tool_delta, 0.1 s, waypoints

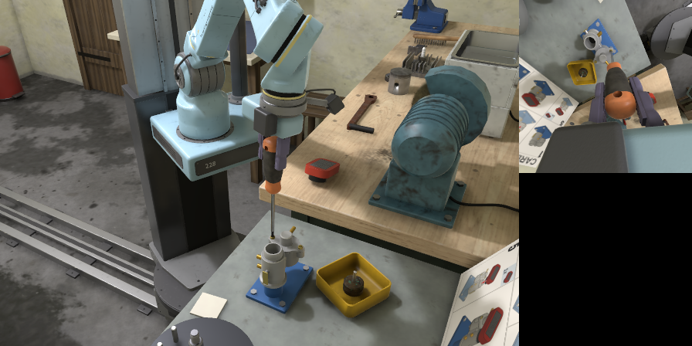R 22 395 625, -7 100 -4, -61 -1 79, 31. Base. Camera 652, -1 56 83, 100 2 0

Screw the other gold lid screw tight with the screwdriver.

R510503505494500574469 B500500500
